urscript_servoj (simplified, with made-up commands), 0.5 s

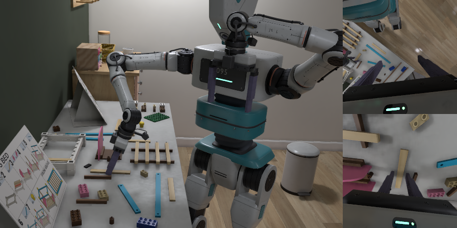R joints 84 58 -123 116 -131 68 -56, 406 -343 16, 22 -26 -94, 76 64 0, 42. L joints 134 40 -98 111 129 -97 71, 340 151 417, 0 0 -100, 0 100 0, 128. Torso joints 389. Base. Camera 1367 714 772, -75 -58 -33, -63 78 6
right: servoj([1.4685, 1.0093, -2.1457, 2.0218, -2.2951, 1.1905, -0.9755])
right: rq_move(172)
left: servoj([2.3471, 0.7024, -1.7162, 1.9434, 2.2509, -1.6974, 1.2413])
left: rq_move(0)
set_torso([0.389])
set_base([0.000, 0.000, 0.0000])

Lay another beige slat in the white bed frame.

right: servoj([1.4685, 1.0087, -2.1436, 2.0245, -2.2946, 1.1936, -0.9740])
right: rq_move(255)
set_base([0.000, 0.000, 0.0003])
